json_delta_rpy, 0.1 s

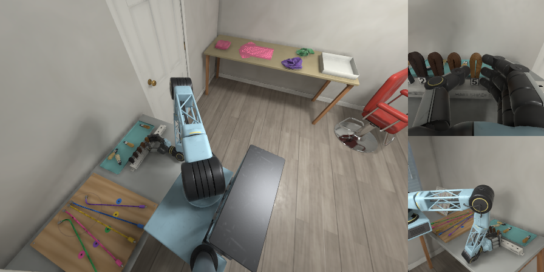R 619 -164 55, 99 13 2, 13 -99 -3, 22, tips 0 -25 176, 30 21 178, 0 21 178, -30 20 178. Base. Camera -25 140 968, 28 -50 -82, -87 -49 0

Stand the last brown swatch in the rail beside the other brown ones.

{"arm": {"position": {"x": -2.9, "y": -1.0, "z": 0.3}, "rotation": {"roll": -0.4, "pitch": -0.2, "yaw": 0.5}, "grip": 0.16, "thumb": {"thumb_x": 0.0, "thumb_y": -1.0, "thumb_z": 0.3}, "index": {"index_x": 0.0, "index_y": 1.3, "index_z": 0.3}, "middle": {"middle_x": 0.0, "middle_y": 1.2, "middle_z": 0.3}, "ring": {"ring_x": 0.0, "ring_y": 1.3, "ring_z": 0.1}}}
